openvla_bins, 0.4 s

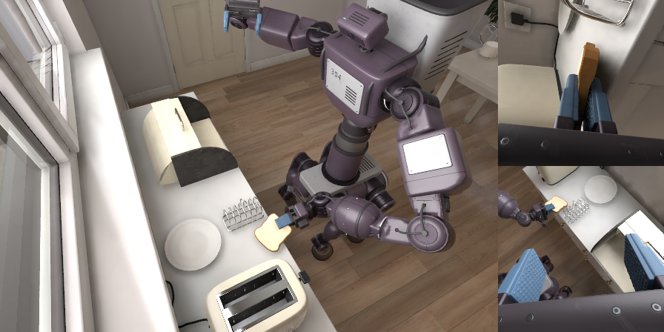R -22 -441 900, -11 99 -3, -99 -11 2, 90. L 113 211 1021, -90 43 -3, 20 49 85, 9. Camera 951, -2 -65 -76

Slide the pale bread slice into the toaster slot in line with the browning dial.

79 164 173 156 102 125 172 123 110 67 168 116 87 25
